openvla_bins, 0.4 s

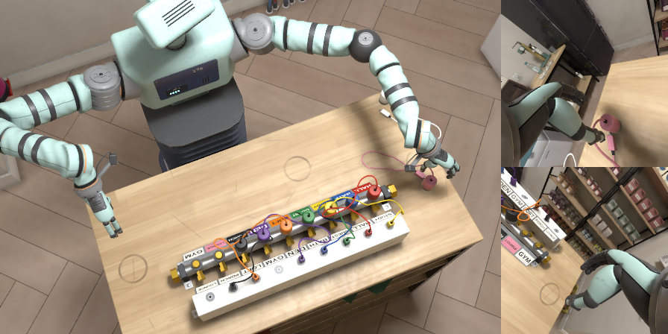R -345 133 1370, 5 39 92, 37 85 -38, 53, tips 13 6 104, 20 72 105, 6 72 105. L 530 14 1554, 4 39 92, -98 -18 12, 60, tips 13 -3 105, 20 -76 105, 6 -76 105. Base. Camera 1572, -4 -39 -92

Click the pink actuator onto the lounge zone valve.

128 128 128 128 128 128 168 128 128 128 128 128 128 128 128 128 131 129 133 128 126 125 193 128 128 128 128 128 128 128 128 128 128 128 128
